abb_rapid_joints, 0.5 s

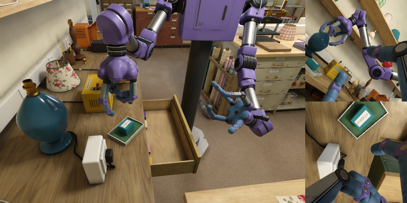R joints 51 24 71 82 -150 -5, 716 -474 359, 17 1 -99, 51 85 9, 0, tips 0 34 114, 52 0 179, 0 -7 139, -52 0 178. L joints 34 -9 39 150 -113 116, 640 -85 323, -1 -87 50, 11 50 86, 64, tips 0 42 178, 146 0 158, 0 -42 179, -146 0 158. Camera 1198 -380 736, -80 3 -60, 2 100 3
T_ROB_R: MoveAbsJ [51.5,24.0,70.5,81.8,-150.2,-5.0], vmax, fine, tool0;
T_ROB_R: g_MoveTo 0.0;
T_ROB_R: Set_thumb [0.0,34.4,114.4];
T_ROB_R: Set_index [52.0,-0.2,179.1];
T_ROB_R: Set_middle [0.0,-7.5,139.1];
T_ROB_R: Set_ring [-51.8,-0.1,178.5];
T_ROB_L: MoveAbsJ [34.1,-9.2,39.3,149.8,-113.1,115.8], vmax, fine, tool0;
T_ROB_L: g_MoveTo 64.4;
T_ROB_L: Set_thumb [0.0,41.6,178.4];
T_ROB_L: Set_index [146.0,0.0,157.5];
T_ROB_L: Set_middle [0.4,-42.3,179.0];
T_ROB_L: Set_ring [-145.8,0.0,157.5];

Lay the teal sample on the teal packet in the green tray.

Stop;
